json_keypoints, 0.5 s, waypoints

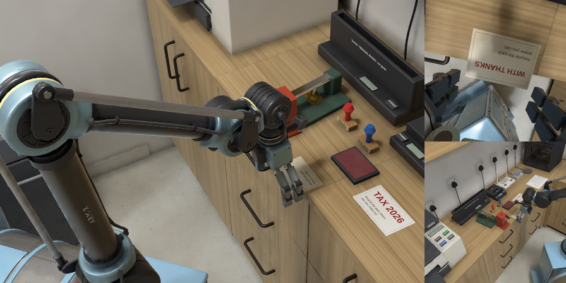R 498 356 800, 7 7 -100, 70 -72 0, 120. Camera 784 -616 1911, -30 66 -69, 94 34 -8
{"arm": {"points": [489.5, 347.7, 919.8, 449.3, 406.2, 800.4, 546.7, 305.8, 800.3]}}

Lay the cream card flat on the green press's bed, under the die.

{"arm": {"points": [489.9, 348.0, 920.3, 456.8, 398.9, 800.9, 539.6, 313.7, 800.7]}}
